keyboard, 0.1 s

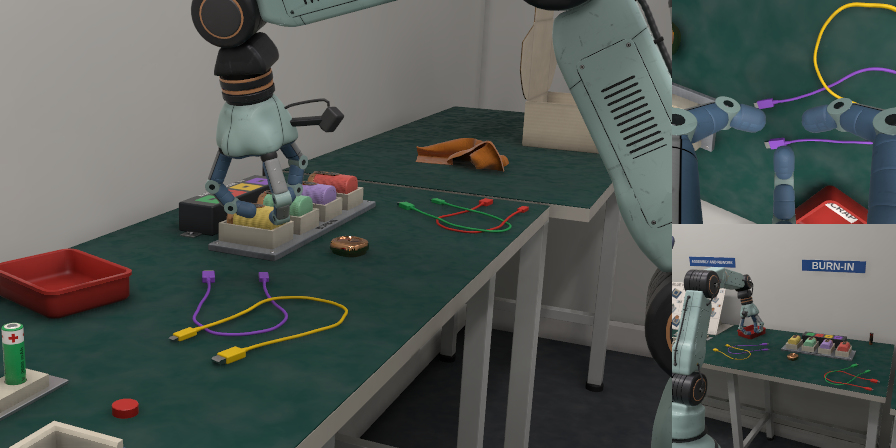R -69 283 1095, 16 97 19, -60 25 -76, 33, tips 0 -25 133, 21 12 133, -21 12 132. Base. Camera 381, 1 26 97, 100 -3 0

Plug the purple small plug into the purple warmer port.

> f2 w3 i1 q4
